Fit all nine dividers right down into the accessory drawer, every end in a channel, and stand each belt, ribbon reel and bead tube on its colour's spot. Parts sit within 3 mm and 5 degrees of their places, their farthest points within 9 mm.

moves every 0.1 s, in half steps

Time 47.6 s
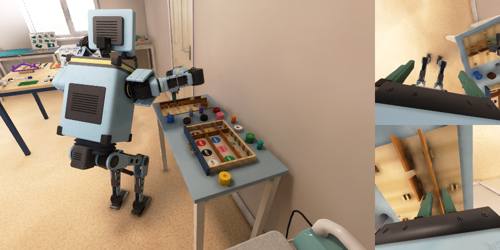C533 R471678610500600500467500594024e514604547 L395610605499600500595500470110e322569627

R498528500e498502506
R500516502500500500500e496496508
R500510500e498494504
hold
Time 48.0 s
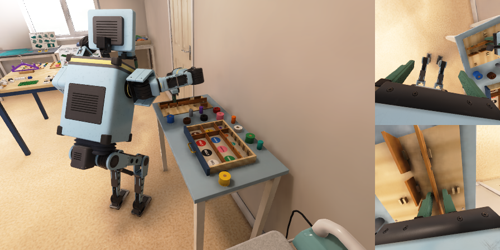C533 R471681610499600500467500594024e514603548 L395610605499600500595501470110e322568627

hold
hold
R500500500500500500476
hold
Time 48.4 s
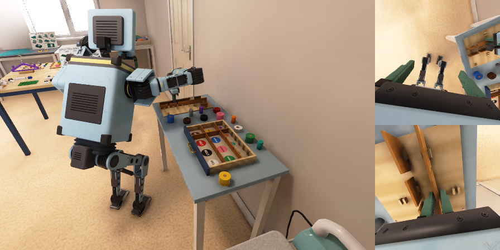C533 R471681610499600500467500594009e513603548 L395610605499600500595501470110e322568627

hold
hold
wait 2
R500484500
R500464500
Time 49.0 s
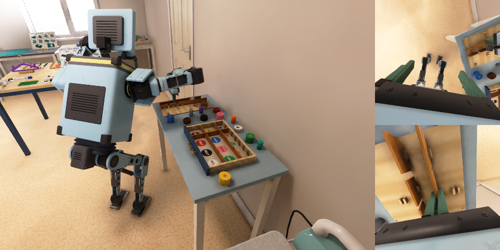C533 R471680610499600500467500594004e514603548 L395610605499600500595501470110e322568627

R500436498
R502420492500504500500
R516426470500518500500
R531444443500534500500
